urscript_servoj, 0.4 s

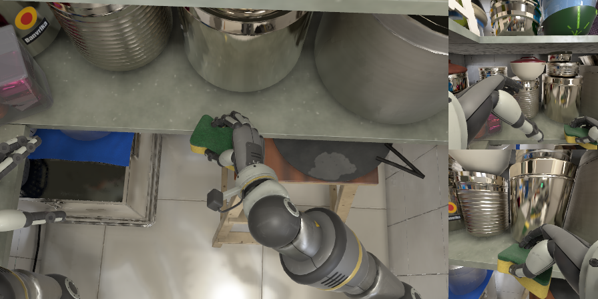R joints 59 12 -45 113 9 -77 80, 639 74 1053, 33 61 -72, 94 -23 24, 38, tips 14 12 105, 18 61 105, 3 65 106, -11 66 103, -24 64 92. L joints 59 23 28 137 54 -111 45, 515 275 1244, 52 -60 -61, -85 -32 -42, 81, tips 13 10 103, 18 -89 104, 3 -89 105, -11 -90 102, -24 -88 86. Torso joints 218. Camera 402 39 1825, 27 2 -96, 5 -100 -1
servoj([1.0342, 0.2100, -0.7902, 1.9717, 0.1606, -1.3427, 1.4015]) # right
rq_move(134) # right
set_thumb([0.014, 0.012, 0.105]) # right
set_index([0.018, 0.061, 0.105]) # right
set_middle([0.003, 0.065, 0.106]) # right
set_ring([-0.011, 0.066, 0.103]) # right
set_little([-0.024, 0.064, 0.092]) # right
servoj([1.0317, 0.3976, 0.4971, 2.3900, 0.9355, -1.9294, 0.7935]) # left
rq_move(0) # left
set_thumb([0.013, 0.010, 0.103]) # left
set_index([0.018, -0.089, 0.104]) # left
set_middle([0.003, -0.089, 0.105]) # left
set_ring([-0.011, -0.090, 0.102]) # left
set_little([-0.024, -0.088, 0.086]) # left
set_torso([0.218])

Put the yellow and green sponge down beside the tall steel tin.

servoj([1.2195, 0.1248, -0.8706, 1.5597, 0.4317, -1.0011, 1.2230]) # right
rq_move(180) # right
set_thumb([0.013, 0.019, 0.105]) # right
set_middle([0.003, 0.061, 0.105]) # right
set_ring([-0.011, 0.065, 0.102]) # right
set_little([-0.023, 0.063, 0.092]) # right
servoj([1.0301, 0.3970, 0.4973, 2.3892, 0.9355, -1.9286, 0.7922]) # left
